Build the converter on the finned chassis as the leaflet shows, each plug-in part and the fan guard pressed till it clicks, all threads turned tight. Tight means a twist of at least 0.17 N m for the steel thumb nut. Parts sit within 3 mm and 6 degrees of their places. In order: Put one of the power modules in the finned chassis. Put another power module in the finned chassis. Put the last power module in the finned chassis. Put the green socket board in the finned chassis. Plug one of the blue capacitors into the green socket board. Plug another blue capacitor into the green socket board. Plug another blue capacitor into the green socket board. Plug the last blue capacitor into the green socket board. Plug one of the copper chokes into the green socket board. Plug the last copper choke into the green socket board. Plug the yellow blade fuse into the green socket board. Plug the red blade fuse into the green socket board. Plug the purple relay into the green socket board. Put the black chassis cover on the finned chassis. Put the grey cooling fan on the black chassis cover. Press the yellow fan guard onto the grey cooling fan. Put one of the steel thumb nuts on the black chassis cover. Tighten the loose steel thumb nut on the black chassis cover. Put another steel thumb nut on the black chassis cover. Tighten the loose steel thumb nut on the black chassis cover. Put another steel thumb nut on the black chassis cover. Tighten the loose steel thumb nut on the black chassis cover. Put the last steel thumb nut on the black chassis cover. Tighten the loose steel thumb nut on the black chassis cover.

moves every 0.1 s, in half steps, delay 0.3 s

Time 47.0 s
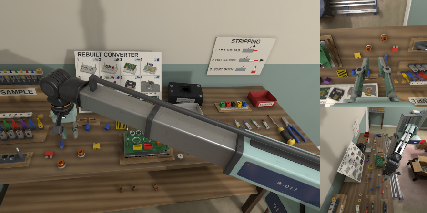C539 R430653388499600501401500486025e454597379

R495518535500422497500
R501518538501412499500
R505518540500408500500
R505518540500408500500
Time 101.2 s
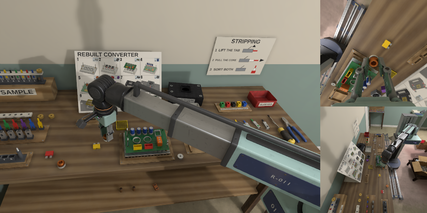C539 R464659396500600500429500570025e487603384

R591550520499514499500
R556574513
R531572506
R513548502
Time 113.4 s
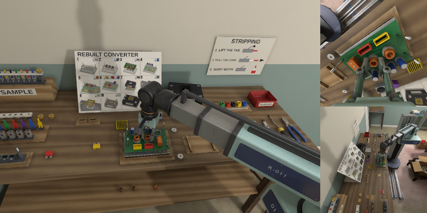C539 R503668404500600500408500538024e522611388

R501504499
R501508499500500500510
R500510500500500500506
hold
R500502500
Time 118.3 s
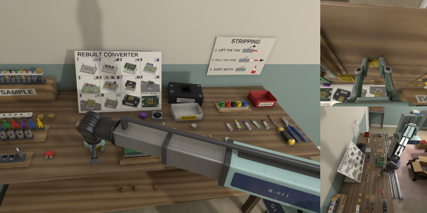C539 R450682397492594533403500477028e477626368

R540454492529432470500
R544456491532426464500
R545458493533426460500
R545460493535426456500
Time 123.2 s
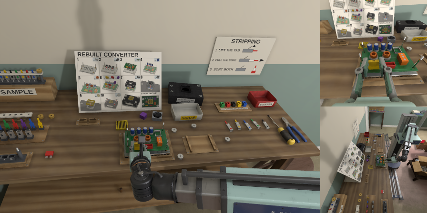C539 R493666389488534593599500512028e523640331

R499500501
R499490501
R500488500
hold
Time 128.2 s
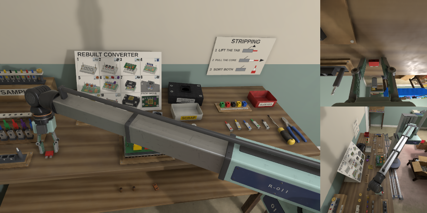C539 R403682393506594466598500517041e422627402

hold
hold
hold
hold
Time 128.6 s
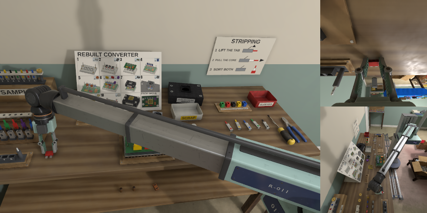C539 R403682393506594466598500517028e422627402

R510480499506502500500
R527458499514506500500
R564442497531510504500
R600440498547514505500
R627444497558516508500
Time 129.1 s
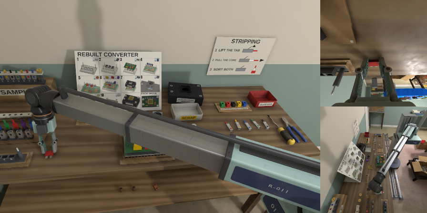C539 R404681393506594467599500517028e423626401

R640446499565516510500
R646446499568516510500
R646446499568514510500
R646444499568510510500
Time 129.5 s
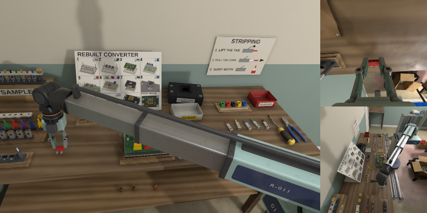C539 R418672392501599490600500510028e437616391

R647444498569508509500
R647446498569506509500
R647444498568504507500
R647444498566500506500
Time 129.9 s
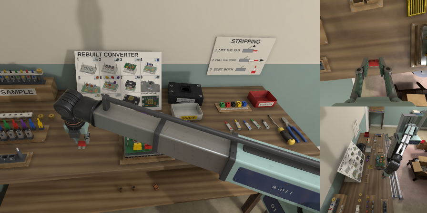C539 R441663392496597526600503503028e463609371

R646444496565498504500
R646444496565496504500
R647444495565494501500
R647452495564492500500
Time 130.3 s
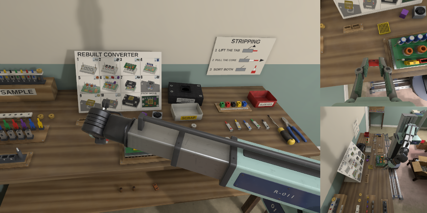C539 R464655392493581558600506503028e489609353

R646468493562490499500
R630512494554490496500
R606552495545492495500
R569578497530494496500
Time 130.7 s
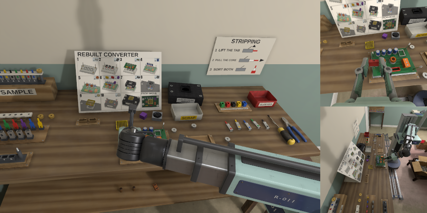C539 R487647391490556582600505508028e514613339

R538578497
R517556498
hold
hold
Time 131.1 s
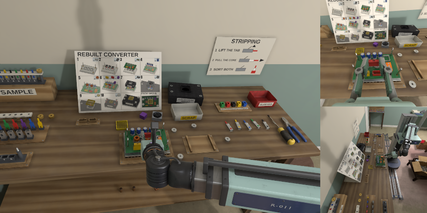C539 R502652390487537592599501513028e533627332

R500504500
hold
hold
R501510501500502497500
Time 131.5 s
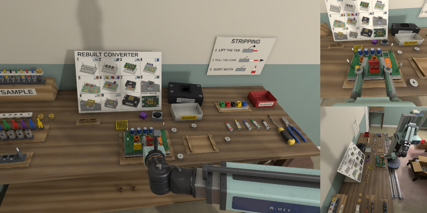C539 R504659390487535593599500514028e535633331

R501520501
R501528501499502496500
R500528500
R500522500
R500518500
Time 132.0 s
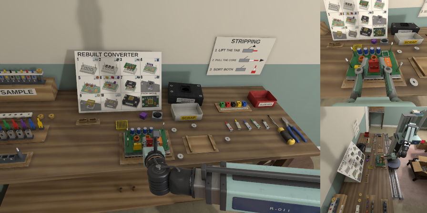C539 R504661390488535593599499513028e535634331

R500514500
R500514500
R500512500
R500512500
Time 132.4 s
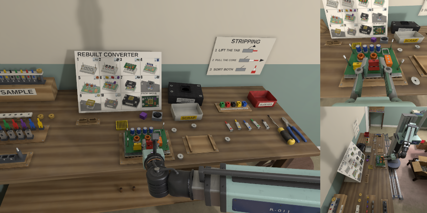C539 R505664390488535593599499513028e534637332

R500514500
R500516500
R500518500
R499518501
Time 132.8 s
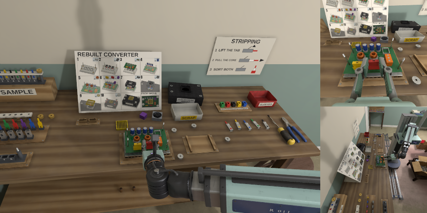C539 R505665390488535593599499513028e534638331

R499514501
hold
hold
R499500501
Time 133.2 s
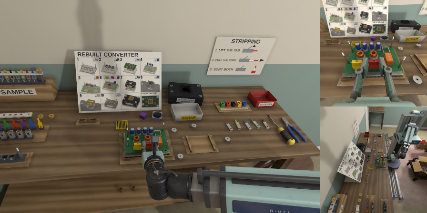C539 R505667390488534593599499513028e534639331

R499490501
R500488500
hold
hold
hold
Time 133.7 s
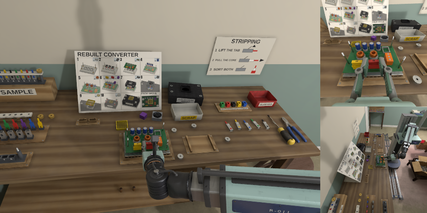C539 R504666390488536593599499513028e534639332

hold
R500504500
R500508500503500500510
R500510500503500500505
hold
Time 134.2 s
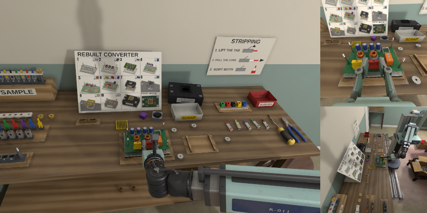C539 R504665390488536593599499513028e534638332

R500504500500500500500
hold
hold
R500496500
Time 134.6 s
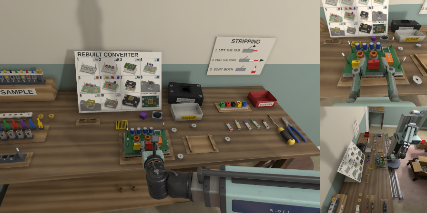C539 R504666390488535593599498513035e534639332

R499472501499500501500
R497446506497504503500
R493424518490510510500
R487416532481518518500
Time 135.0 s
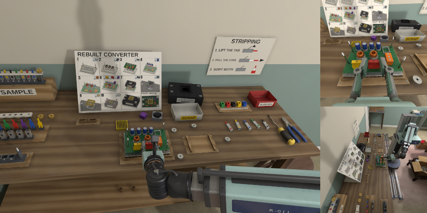C539 R504666390488535593599499513033e534639332

R478430552471530530500
R469452569462540539503
R461482581455550546500
R458506590451554550500
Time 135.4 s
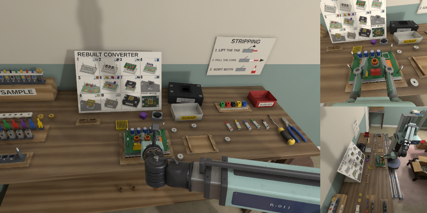C539 R503655393492541591600505507033e532630334

R457522594448558550500
R454532597447560548500
R454536599447562546500
R453538601445564541503
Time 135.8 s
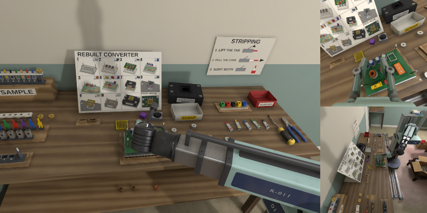C539 R498652404501558582595524482036e521617348

R453540601444566540500
R450540601441566537500
R450540601441566534500
R450542604440564530500
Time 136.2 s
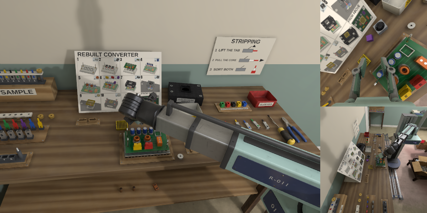C539 R490658421507582557571536440039e509612373

R450548604439562526500
R453556598440558521500
R463564574454544516500
R476564548470528509500
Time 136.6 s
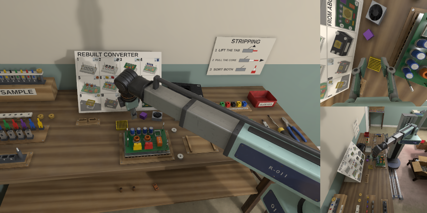C539 R484664435506595530543524413039e500609403

R488548522
hold
hold
hold
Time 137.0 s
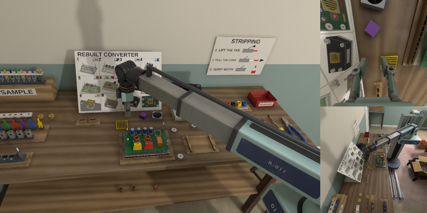C539 R477674448501600501515501401039e495615429

hold
R506498489500482500500
R510496476500462500500
R516492462500440500500
R519492454501428501500
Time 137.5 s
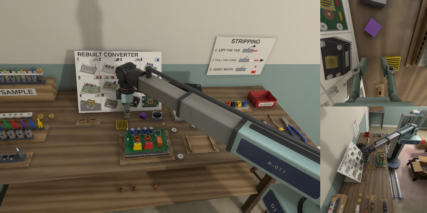C539 R477676449500600499514499401039e495618432

R518498455501432501500
R515506464501444501500
R509510478500464500500
R504508490500480500500
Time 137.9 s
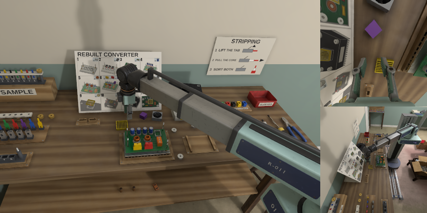C539 R479676444500600500539500408039e497618428

hold
hold
R500500500
hold
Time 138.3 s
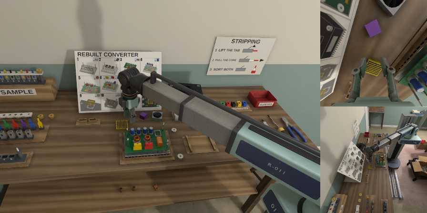C539 R481676440500600500560500420039e499618423

R501500501501500499500
R510496504511496492500
R518492510524488485500
R531488518540480475500
R538484522550474466500
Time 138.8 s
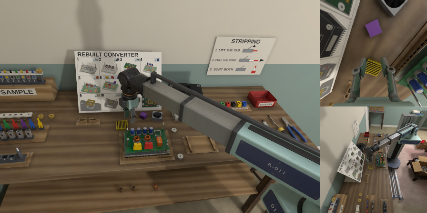C539 R481677440500600501561500421039e499618423

R543482525555472459500
R545480526556470455500
R545480526555470450500
R543484525551470449500
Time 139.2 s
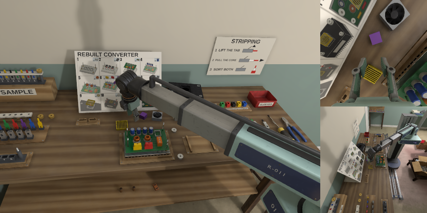C539 R485675442512597521570507429039e498618416

R536492521542474454500
R528500518531480462500
R517504509519488476500
hold
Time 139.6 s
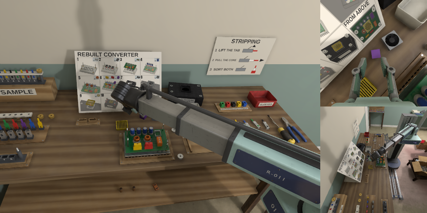C539 R491673446528584547580506441039e496623404

hold
R501500501
hold
hold
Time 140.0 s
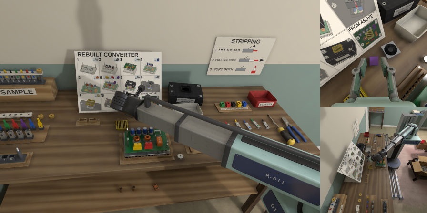C539 R495673448536571560586500449039e495629399

R501520501
R501540501501502499500
R501554501
R499552501
R500536500
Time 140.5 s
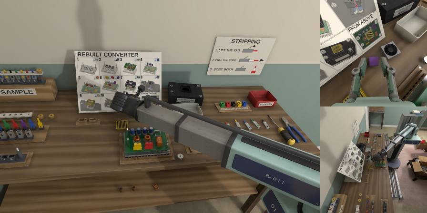C539 R495673448536571561586500449039e495629399

R500520500
hold
hold
R500500500500500500461
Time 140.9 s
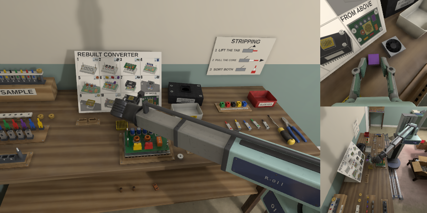C539 R495681448537570561586500448039e494637400

hold
hold
hold
hold
hold
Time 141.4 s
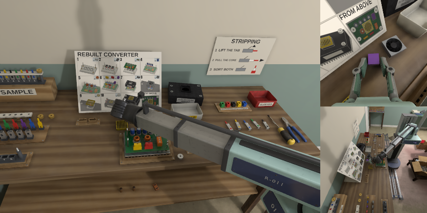C539 R495682448537570561586500448029e494637400

R500478500500502506500
R500456500500504514500
R501444501499510531500
R504450502499518545500
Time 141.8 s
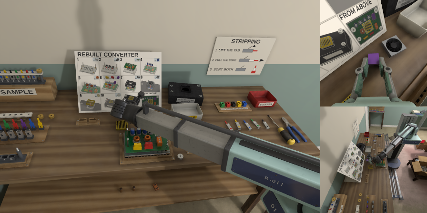C539 R495682448537570561586500448027e494637400

R506468503499526562500
R506482503496532573500
R506494503494538580500
R506500503491540583500
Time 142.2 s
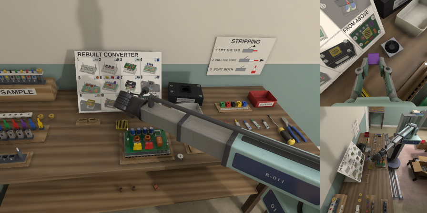C539 R495674449528576559581514443027e498629400

R506504503487544582500
R506504503484546582500
R506502503481546579500
R507502502478548579500
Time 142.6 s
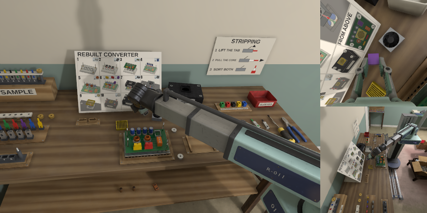C539 R496673449505585553556541428027e511623403

R507502502476548576500
R506502503471550574500
R506502503469550574500
R507502504466550571500
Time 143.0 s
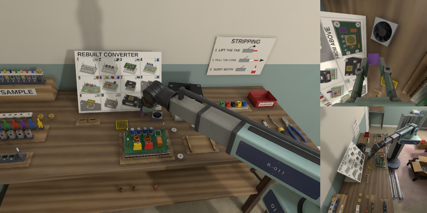C539 R497674449480587546516549414027e525622406

R507502504463548571500
R507502504463546568500
R507508504466540557500
R506514503472532546500
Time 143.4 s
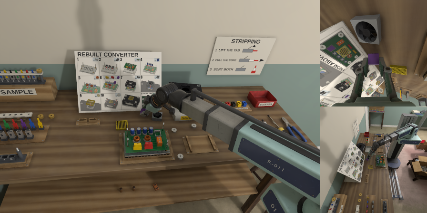C539 R498674450458582540474532409027e537624408

R504512502482520528500
hold
R500504500497504506500
R500500500
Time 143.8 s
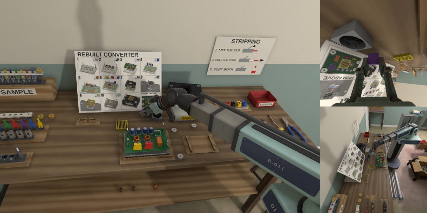C539 R499675450444574537451506413027e546629410

hold
hold
R500508500
R499516499
R499522499
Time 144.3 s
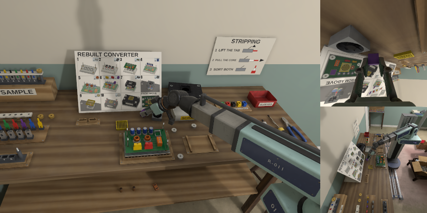C539 R499676450440571537447500415027e548631410

R499520499
hold
hold
hold
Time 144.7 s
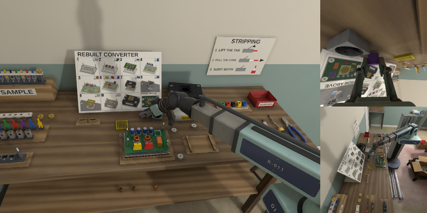C539 R499678450440571537447500415027e548633410

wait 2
R500500500499502501510
R500500500499502501509
hold
R500500500500500500500
R500496500
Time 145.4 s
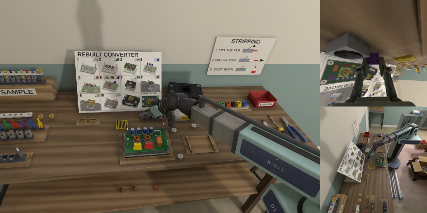C539 R499679450440571537447500415027e548634410

R500478500499498496500
R500458500495498491500
R497448500486496477500
R494448503477496464503
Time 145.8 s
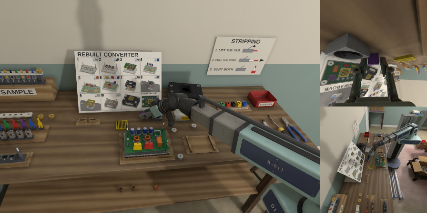C539 R499680450440571537446499416036e548634410

R493462504467494448500
R493476507462496437504
R494486506458500430500
R496492507458502427500
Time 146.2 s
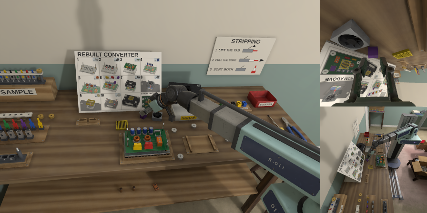C539 R499674450445576533448499415036e544625412

R496502504463504436500
R496508504473504448500
R497510503482504467500
hold
